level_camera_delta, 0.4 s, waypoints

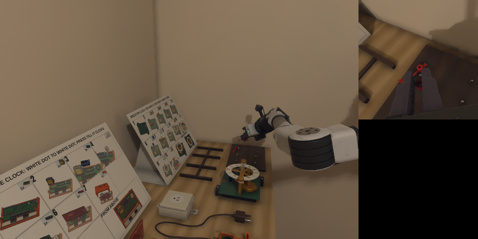R 295 412 1069, -33 61 72, 91 0 41, 11. Base. Camera 1305, -1 29 96, 100 2 0

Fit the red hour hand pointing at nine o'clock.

R469476398499449500496
